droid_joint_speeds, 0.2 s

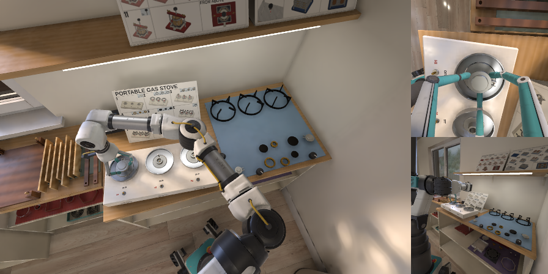R joints 97 10 -83 60 -93 96 -79, 647 54 893, -1 0 -100, 63 -78 0, 52, tips 0 -31 199, 28 17 199, -28 17 199. Torso joints 259. Base. Head -39 60. Camera 135 -46 1766, 38 -31 -87, -63 -77 0

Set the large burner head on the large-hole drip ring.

[-0.01, 0.01, 0.00, 0.01, 0.00, -0.01, 0.00, 0.79, 0.000, 0.000, 0.000, 0.000, 0.000, 0.000, 0.000, 0.000, 0.000, 0.000, 0.000, 0.000, 0.00, 0.00, 0.00]
